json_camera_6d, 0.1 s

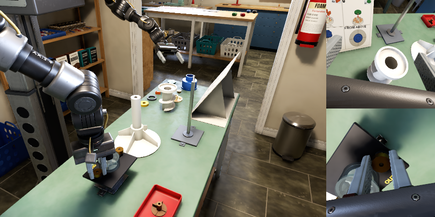R -199 194 670, -3 86 50, -89 21 -41, 26. L 53 -256 1172, 41 78 -48, -83 10 -54, 110. Base. Camera 1356, 2 -86 -51
{"right": {"position": [-0.199, 0.194, 0.670], "rotation": [0.465, 0.457, -0.758, -0.885, 0.214, -0.413], "gripper": 0.026}, "left": {"position": [0.053, -0.256, 1.172], "rotation": [0.372, -0.624, -0.687, -0.835, 0.099, -0.542], "gripper": 0.110}, "base": [0.000, 0.000, 0.000]}

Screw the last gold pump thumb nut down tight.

{"right": {"position": [-0.202, 0.194, 0.670], "rotation": [-0.010, 0.506, -0.863, -1.000, -0.029, -0.006], "gripper": 0.016}, "left": {"position": [0.053, -0.256, 1.172], "rotation": [0.372, -0.624, -0.687, -0.835, 0.099, -0.541], "gripper": 0.110}, "base": [0.000, 0.000, 0.000]}
